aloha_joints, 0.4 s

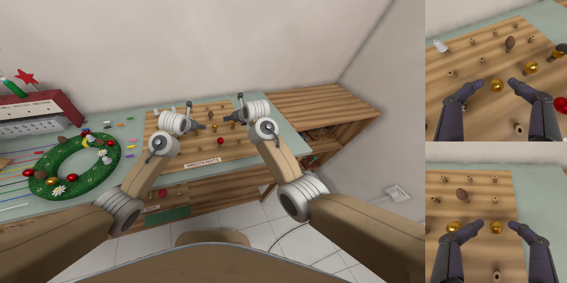R joints 38 -9 -21 77 11 -70 92, 622 -105 88, 69 13 -72, 19 -98 0, 44, tips 0 -31 146, 0 30 147. L joints 32 -6 -30 88 13 -73 96, 578 82 81, 69 -15 -71, -22 -98 0, 43, tips 0 30 146, 0 -30 146. Torso joints 477. Base. Head 0 50. Camera 101 0 542, 64 0 -77, 0 -100 0
[0.556, -0.097, -0.517, 1.529, 0.232, -1.282, 1.670, 0.34, 0.000, 0.030, 0.146, 0.000, -0.030, 0.146, 0.665, -0.151, -0.367, 1.340, 0.187, -1.221, 1.606, 0.35, 0.000, -0.031, 0.146, 0.000, 0.030, 0.147, 0.477, 0.000, 0.000, 0.000, -0.001, 0.874]

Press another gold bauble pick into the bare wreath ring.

[0.521, -0.096, -0.519, 1.478, 0.235, -1.193, 1.670, 0.35, 0.000, 0.031, 0.146, 0.000, -0.031, 0.146, 0.630, -0.155, -0.362, 1.268, 0.183, -1.108, 1.603, 0.36, 0.000, -0.030, 0.146, 0.000, 0.030, 0.147, 0.477, 0.000, 0.000, 0.000, 0.000, 0.874]
